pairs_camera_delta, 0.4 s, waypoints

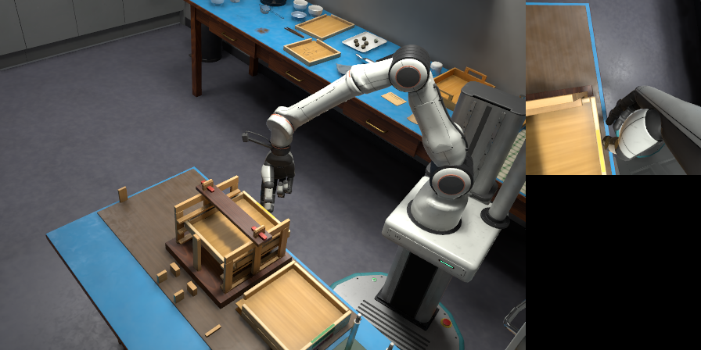R 15 104 1656, -10 99 -9, 0 9 100, 23, tips 21 44 176, 33 89 178, 9 89 178, -14 57 93, -30 55 85. Base. Camera 1255, 7 -76 -65

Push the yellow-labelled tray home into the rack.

position x=-8 y=+4 z=-5 rotation rx=+0.3 ry=+0.2 rz=-0.1 grip=+1 thumb thumb_x=+1 thumb_y=+0 thumb_z=+0 index index_x=+0 index_y=+0 index_z=+1 middle middle_x=+0 middle_y=+0 middle_z=+0 ring ring_x=+0 ring_y=+0 ring_z=-1 little little_x=+0 little_y=+0 little_z=+0 | base forward=+0 left=+0 turn_left=+0.0
